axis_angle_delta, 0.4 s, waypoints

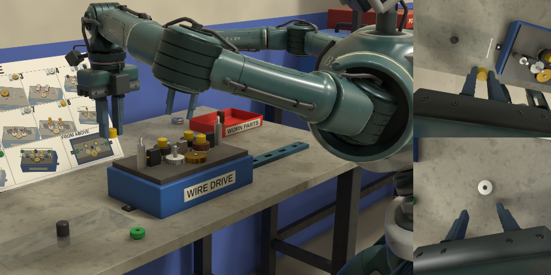R 578 -323 89, 12 25 -96, 99 -11 10, 56. L 511 215 194, -1 1 -100, -44 -90 0, 21. Base. Camera -4 1191 514, 30 -91 -29, -95 -31 0

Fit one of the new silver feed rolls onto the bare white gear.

right position: 2.4 3.9 0.1; rotation: 0.33 0.18 -0.93 20.7
left position: 0.0 0.0 0.0; rotation: -0.08 0.93 -0.35 0.1; gripper: 0.9
base: 0.0 0.0 0.0
